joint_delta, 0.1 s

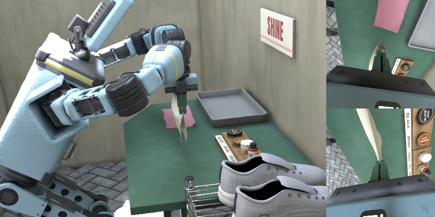R joints 148 51 -94 109 -71 98 -29, 478 -251 178, 1 2 -100, 100 -5 1, 2. L joints 139 7 -84 83 105 -99 -15, 492 -30 178, 0 0 -100, 100 -5 0, 2. Torso joints 302. Base. Camera 275 -1689 694, 9 94 -33, 99 -12 -8

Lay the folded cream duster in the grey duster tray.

R499498498498497503500498 L500501498498499497498498 B510518500
